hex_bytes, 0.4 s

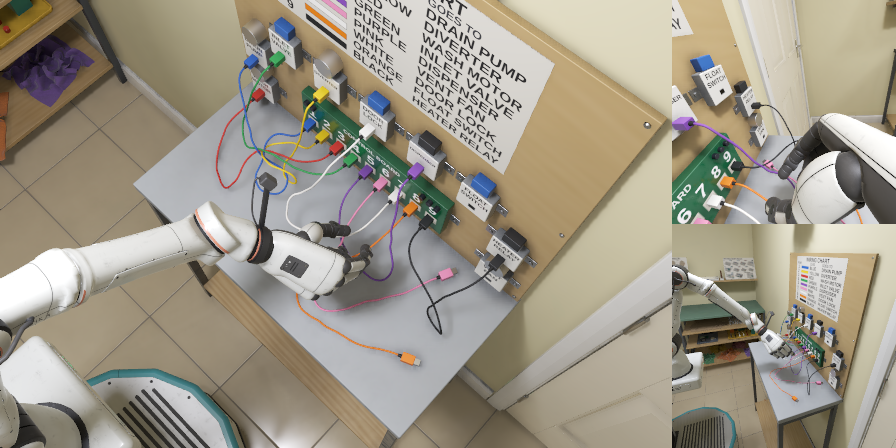R 15 1200 462, 49 70 52, 71 3 -70, 15, tips 22 41 176, 22 93 178, 9 62 105, -14 57 94, -31 56 84. Base. Camera 1368, -1 92 38, 100 1 0

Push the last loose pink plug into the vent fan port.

638AB354A80A7F67FBE39800800800800800800800800800800800800800800800800800800
